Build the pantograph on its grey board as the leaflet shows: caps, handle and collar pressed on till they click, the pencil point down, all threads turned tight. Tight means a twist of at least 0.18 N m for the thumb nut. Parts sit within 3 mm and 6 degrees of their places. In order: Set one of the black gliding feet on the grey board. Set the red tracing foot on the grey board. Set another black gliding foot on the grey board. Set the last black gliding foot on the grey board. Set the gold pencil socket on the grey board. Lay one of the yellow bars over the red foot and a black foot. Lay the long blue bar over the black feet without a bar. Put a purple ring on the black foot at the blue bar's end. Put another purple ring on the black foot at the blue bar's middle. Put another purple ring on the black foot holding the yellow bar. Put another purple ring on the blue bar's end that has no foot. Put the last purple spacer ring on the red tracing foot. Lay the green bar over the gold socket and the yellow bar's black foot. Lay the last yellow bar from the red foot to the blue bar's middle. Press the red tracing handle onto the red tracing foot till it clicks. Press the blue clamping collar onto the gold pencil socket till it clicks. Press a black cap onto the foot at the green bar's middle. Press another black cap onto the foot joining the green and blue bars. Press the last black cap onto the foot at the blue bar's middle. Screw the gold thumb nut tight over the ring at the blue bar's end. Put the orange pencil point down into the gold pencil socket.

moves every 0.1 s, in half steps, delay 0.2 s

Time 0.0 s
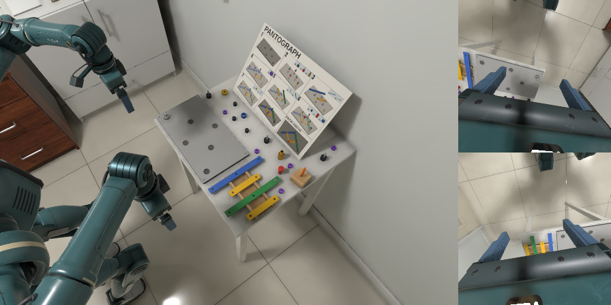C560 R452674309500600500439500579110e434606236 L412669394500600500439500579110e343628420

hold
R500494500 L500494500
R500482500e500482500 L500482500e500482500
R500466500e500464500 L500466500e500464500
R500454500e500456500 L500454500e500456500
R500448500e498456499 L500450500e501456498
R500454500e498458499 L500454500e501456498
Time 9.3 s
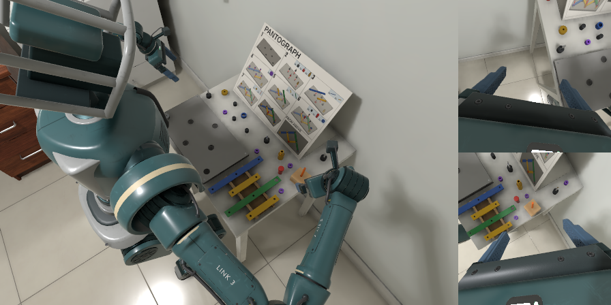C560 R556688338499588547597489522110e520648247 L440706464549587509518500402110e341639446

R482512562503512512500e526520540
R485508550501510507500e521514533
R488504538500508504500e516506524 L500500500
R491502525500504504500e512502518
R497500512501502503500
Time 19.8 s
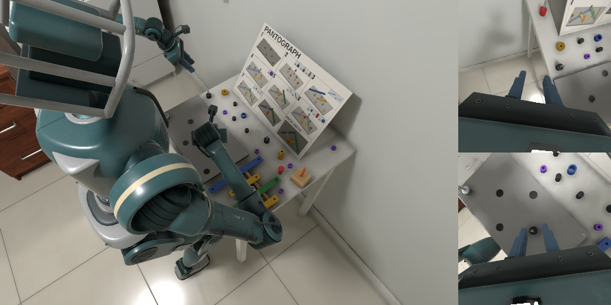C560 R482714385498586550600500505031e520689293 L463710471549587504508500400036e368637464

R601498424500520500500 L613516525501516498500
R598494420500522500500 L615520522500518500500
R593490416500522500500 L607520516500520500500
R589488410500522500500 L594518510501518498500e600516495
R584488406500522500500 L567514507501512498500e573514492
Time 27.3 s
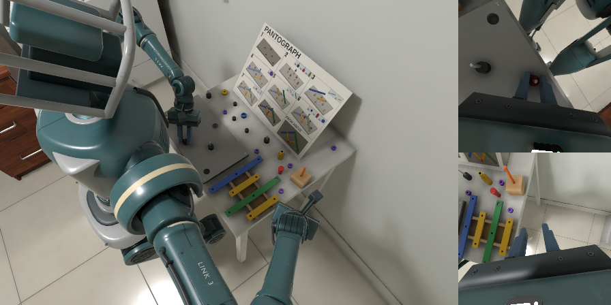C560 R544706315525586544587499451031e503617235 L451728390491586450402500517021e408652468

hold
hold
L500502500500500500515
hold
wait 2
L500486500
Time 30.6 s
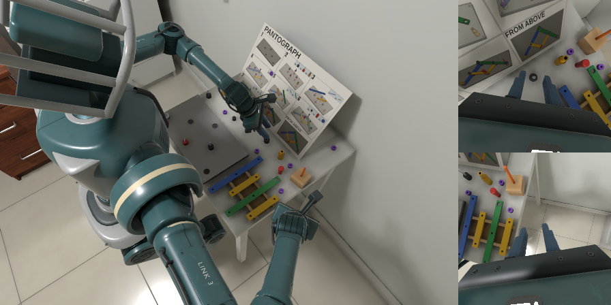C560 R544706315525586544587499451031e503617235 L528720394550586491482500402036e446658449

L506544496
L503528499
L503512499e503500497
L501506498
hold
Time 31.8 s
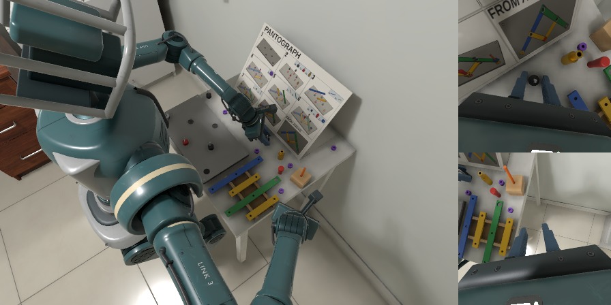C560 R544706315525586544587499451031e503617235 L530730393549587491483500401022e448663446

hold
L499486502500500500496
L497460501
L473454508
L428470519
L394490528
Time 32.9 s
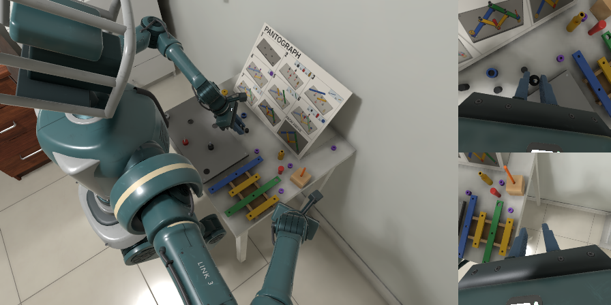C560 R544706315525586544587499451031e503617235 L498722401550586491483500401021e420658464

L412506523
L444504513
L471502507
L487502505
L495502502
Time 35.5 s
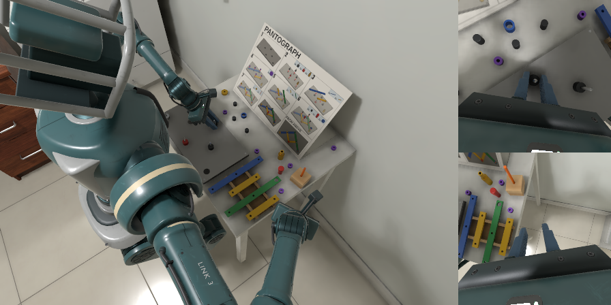C560 R544706315525586544587499451031e503617235 L480728409550586491483500401032e403659467

L500486500e503488503
L500462500e501474507
L500442504e493466510
L499434513e484462511
L490450539e456458511
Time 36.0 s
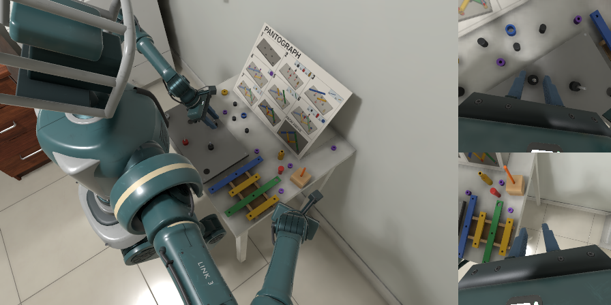C560 R544706315525586544587499451031e503617235 L480720410550586491483500401036e403654468

L478482580e421462505
L473506608e409466498
L472512614
L473510608
L474510595
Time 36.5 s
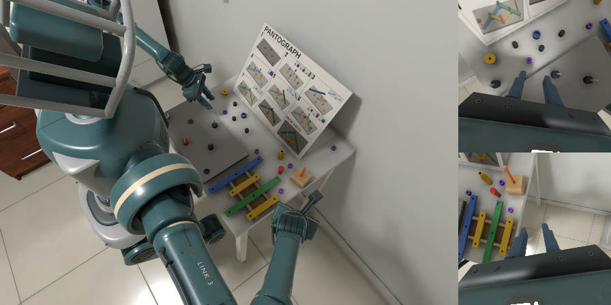C560 R544706315525586544587499451031e503617235 L475716432550586491483500401036e383644469

L482508573
L490504544
L495502522
L498502510
L498500504
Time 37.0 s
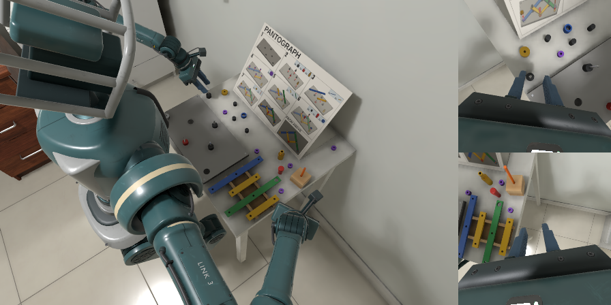C560 R544706315525586544587499451031e503617235 L471717449550586491483500401036e374642466

hold
L500500500
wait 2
L504520500
L507540499499502502500
L509550500
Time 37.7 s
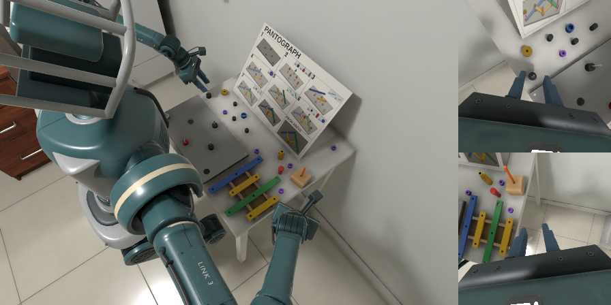C560 R544706315525586544587499451031e503617235 L471718450550586492483500401036e375642467

L509546500e528512506
L506534501e522504505
L504518500e512502503
L502508501e504506500
L500504500
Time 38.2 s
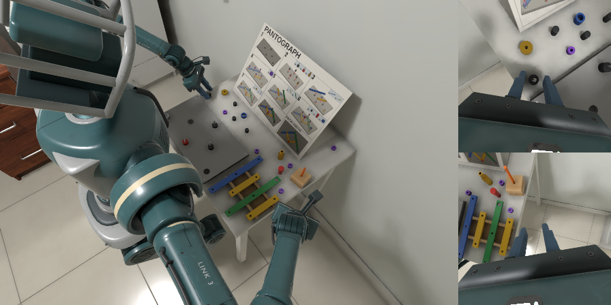C560 R544706315525586544587499451031e503617235 L473729450549587491482500402036e381645468

hold
hold
hold
L500500500500500500481
hold
hold
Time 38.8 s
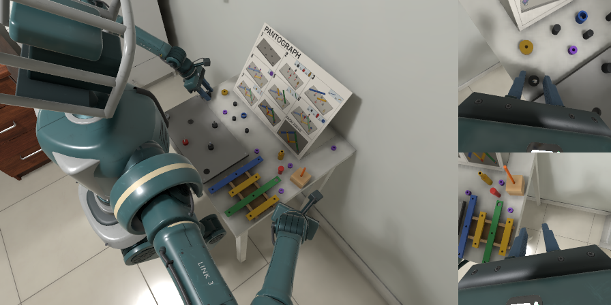C560 R544706315525586544587499451031e503617235 L473730449549587491482500402035e381646468

hold
hold
hold
L500486500
L500464500
L490458483500512500500
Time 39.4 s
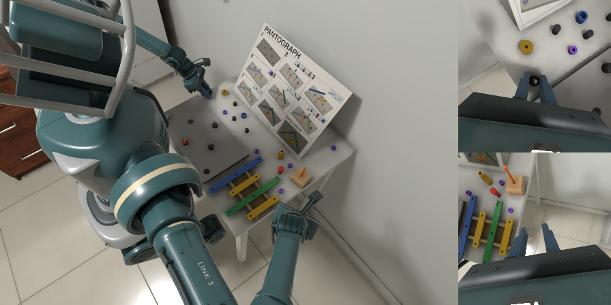C560 R544706315525586544587499451031e503617235 L473729449549587491482500402021e381645468

L472472453500536500500
L457488429500556500500
L448498414500568500500
L446504413500570500500
L451506422499562502500
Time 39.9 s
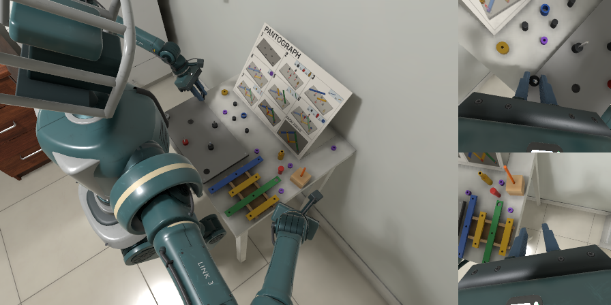C560 R544706315525586544587499451031e503617235 L464722435543587474447500415021e374642466

L461504439499548502500
L477502464500530500500
L488502482500516500500
L494502493500506500500
L497500497500502500500
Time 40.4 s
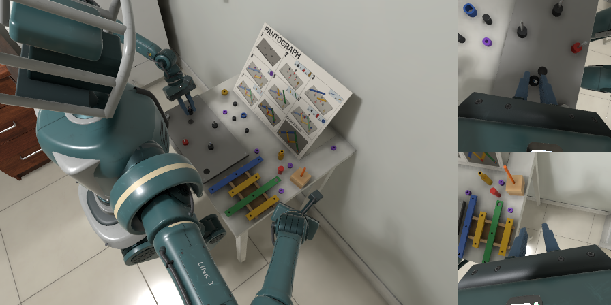C560 R544706315525586544587499451031e503617235 L455723421529587460419500442021e374643466

L500500500e504496502
Le504496502
hold
hold
hold
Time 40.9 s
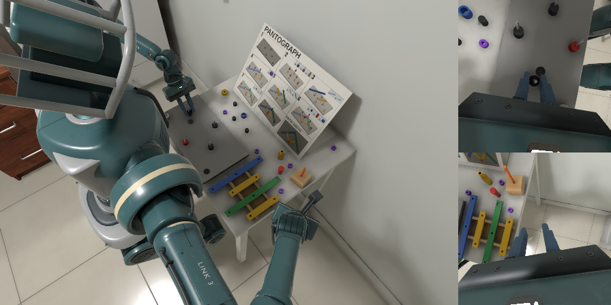C560 R544706315526586544587499451031e503617235 L455723421529587459418500442021e375643467

L500500489
L503502477
L503504473
L503504473
L502504481
L500504489
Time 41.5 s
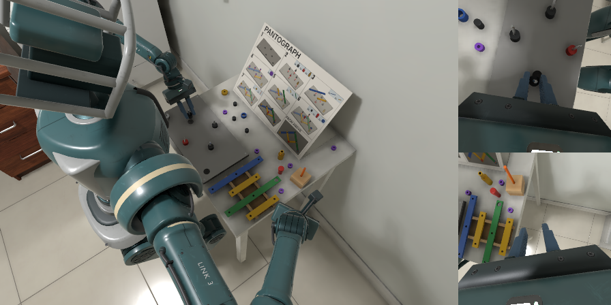C560 R544706315525586544587499451031e503617235 L455724417529587459418500442021e378644467

L501506494
L501510498
L500510500
L500510500
L499510502
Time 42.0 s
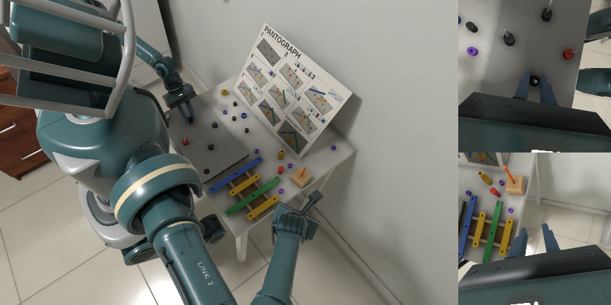C560 R544706315525586544587499451031e503617235 L455726414529587459418500442021e379645468

L499508502
L500504500
L500502500
hold
hold
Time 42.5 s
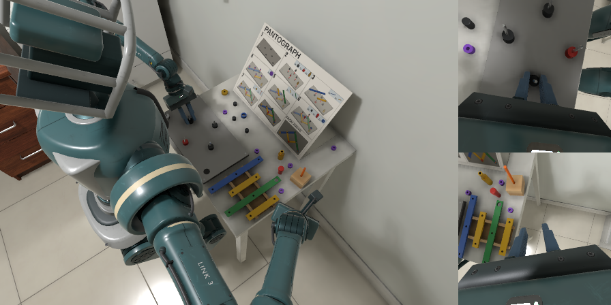C560 R544706315525586544587499451031e503617235 L455728414529587459418500442021e380646468

L500500500500500500515
hold
hold
hold
L500496500
L500472500
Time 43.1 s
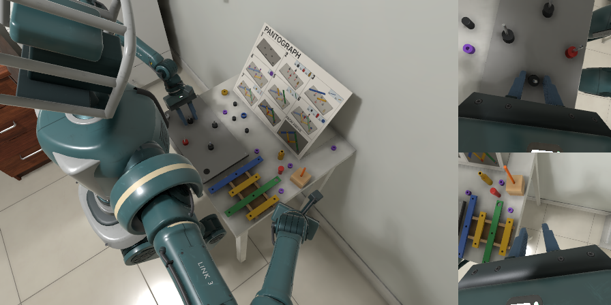C560 R544706315525586544587499451031e503617235 L455728414529587459418500442036e380646468

L503448499
L514438493500502500500e501476503
L536442483
L573464468500506500500
L605490454500510500500
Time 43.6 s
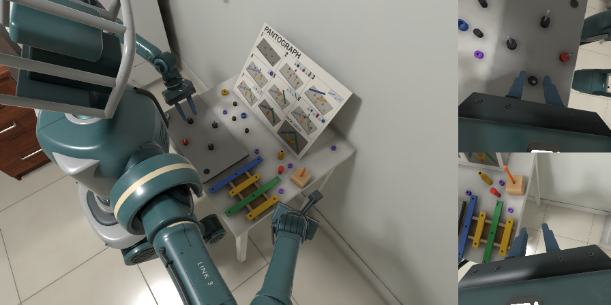C560 R544706315526586544587499451031e503617235 L457716413529587459418500443036e381641468

L619502447500510500500
L620504445498510499500e646514485
L620502445498510499500e639512471
L622502446501510498500e631510459
L621504448501510498500
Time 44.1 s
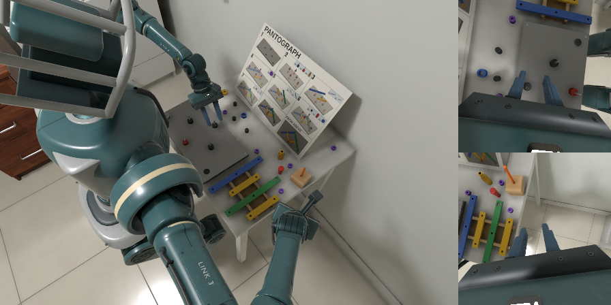C560 R544706315526586543587499450031e503617235 L487714400524587456413500451036e419645467

L620504450498510499500
L621504448498510499500
L619504447501510498500
L610504452501510498500
L598504460501508498500
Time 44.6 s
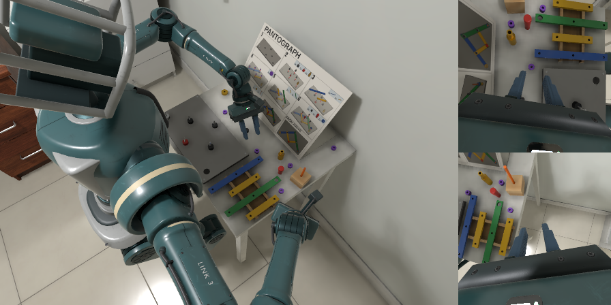C560 R544706315526586543587499450031e503617235 L520715385520586454408499460036e450650448

L568504473501506498500
L539504484
L519504495
L511502500
L504500502500500500500
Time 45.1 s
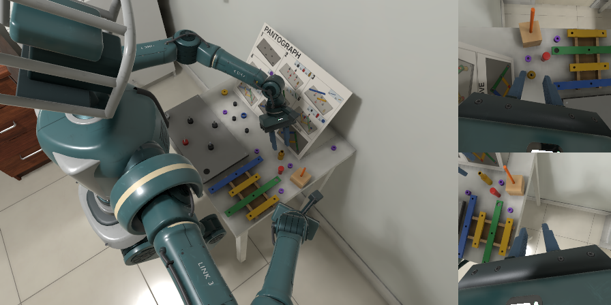C560 R544706315525586544587499451031e503617235 L539716376517586453406500465036e463653432

hold
hold
L502502501
hold
L501512498
L500530496
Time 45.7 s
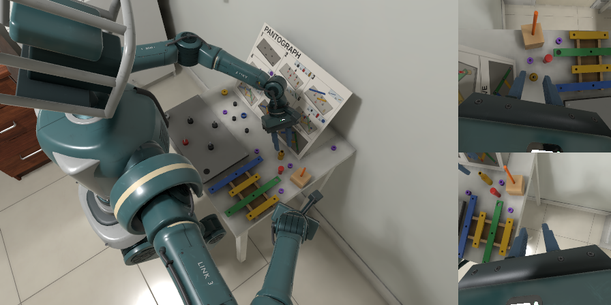C560 R544706315525586544587499451031e503617235 L540716376517586453406500465036e463653431

L501546494
L501554492
L501546494
L500528496
L501514498
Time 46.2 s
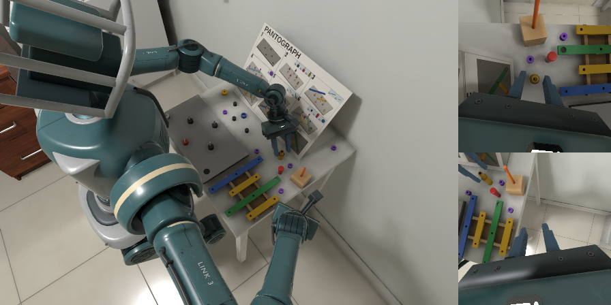C560 R544706315525586544587499451031e503617235 L541726374517586453406500465036e463660427

L500508500
hold
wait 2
L500500500500500500482
hold
hold
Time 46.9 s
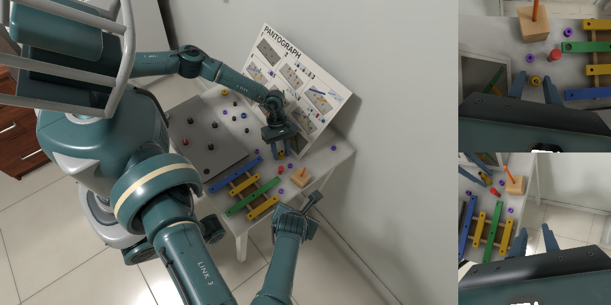C560 R544706315525586544587499451031e503617235 L541729374517586453406500465036e463661426

hold
hold
hold
L498486499500500500495
L496460500
L471452496501504498500
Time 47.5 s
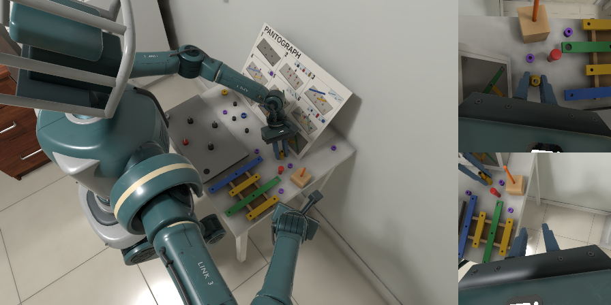C560 R544706315525586544587499451031e503617235 L540729374517586453406500465021e463660427

L425470487500510500500
L390490483500514500500e455478574
L375500481500516500500e453480567
L368504478499518502500
L368504478499518502500
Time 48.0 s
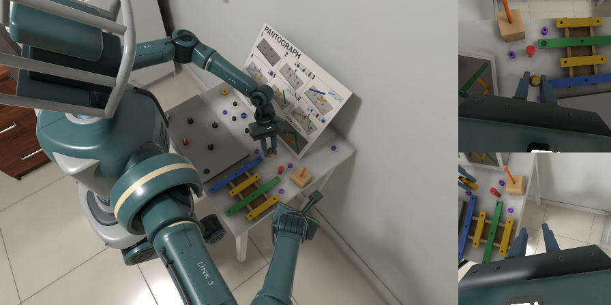C560 R544706315525586544587499451031e503617235 L522721371515587452404501473021e454653443

L374504480500518500500
L380504481500516500500
L407502484499512502500
L439502489501508503500
L467502495501506503500
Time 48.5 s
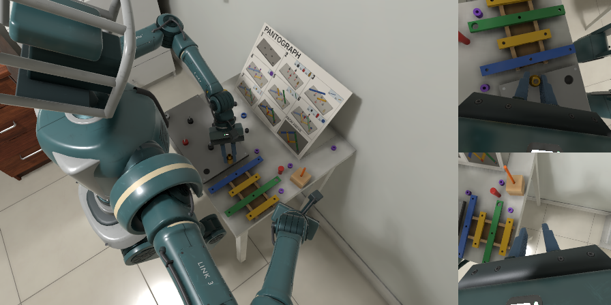C560 R544706315525586544587499451031e503617235 L488722366507586450401501488021e443652454

L486502498
L494502499
L498500499
hold
hold
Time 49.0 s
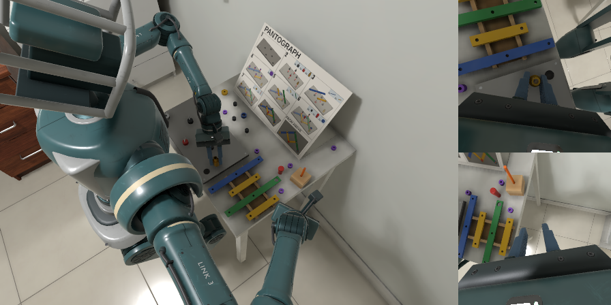C560 R544706315525586544587499451031e503617235 L481723365504587450400500491021e442652454

L493500495
L483500488
L473502482e502498501
L469504480
L475502483
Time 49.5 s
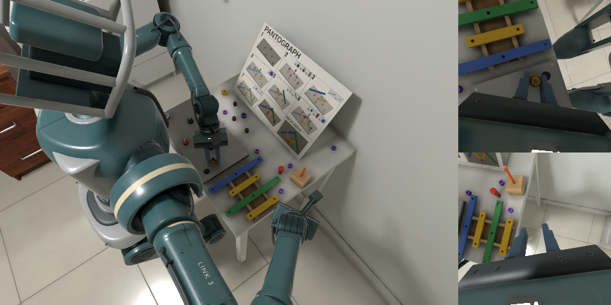C560 R544706315525586544587499451031e503617235 L477723363504587450400500491021e443652454

L480502487
L486502492
L493504495
L497506497
L498510499
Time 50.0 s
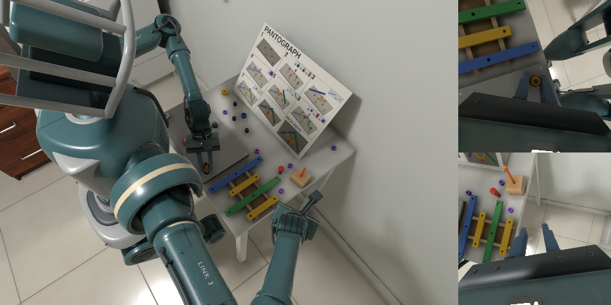C560 R544706315525586544587499451031e503617235 L473724359504587450400500491021e443653453

L500510500
L502510501
L500508500
L500506500
L499504502
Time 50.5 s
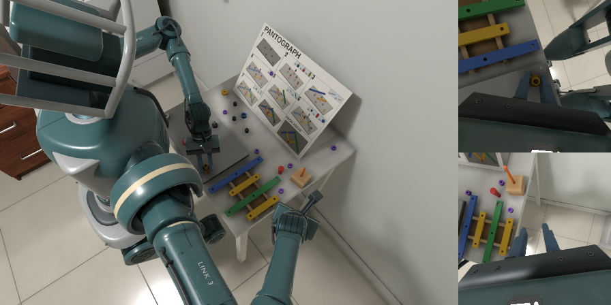C560 R544706315525586544587499451031e503617235 L472726359504587450400500491021e443655453

L499504502
L500502500
hold
hold
L500500500501500498510
hold
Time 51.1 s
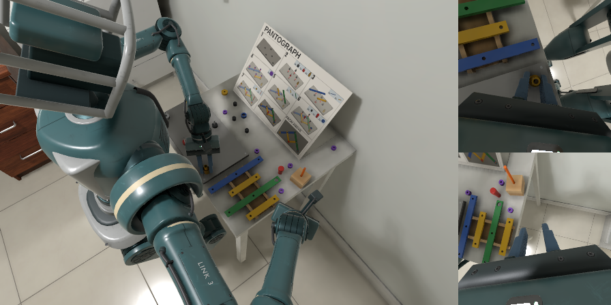C560 R544706315525586544587499451031e503617235 L472727359504587450400500491021e443656453

hold
hold
R497502503500492500500 L500486500
R492504508500478500500 L500462500
R485506513500462500500 L498450514498494499500
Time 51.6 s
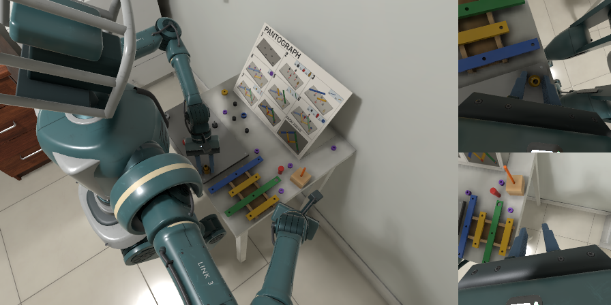C560 R544706315524586544588499453031e503617235 L472726359505587451400501491031e443655453

R482508516499448502500 L496456540498482499500e462466533
R479508517499438502500 L491466566500472500500
R476510520500432500500 L486476592499460502500
R474510519501426498500 L480486616499450502500
R474510519500424500500 L478490626500448500500
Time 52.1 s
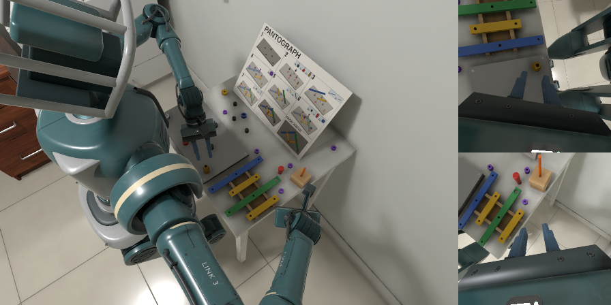C560 R539709320500587550600500500031e507624236 L471715373515586452404500470031e428647464

R473510517500424500500 L480490626500448500500e350474529
R477510514500426500500 L478490626500446500500e356472510
R477512512500426500500 L472490625500446500500
R477512512500426500500 L465490626500446500500
R478512510498426499500 L457490623500444500500
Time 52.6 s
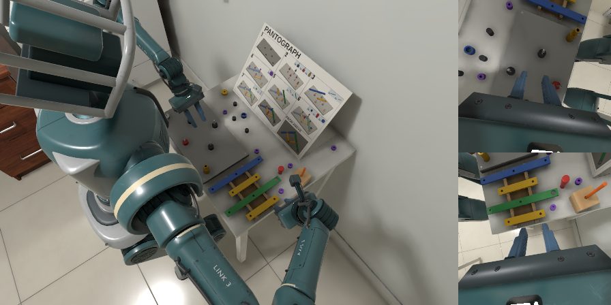C560 R532712324467586538575500566031e515643241 L464712408537586465432500427031e386641469

R478512510498426499500 L450488620500442500500
R481512509500426500500 L443488617500442500500
R482512507500426500500 L438490617499440502500
R483512508498426499500e528538560 L440490613501442503500e419496441
R485512509498426499500 L443490606502448501500
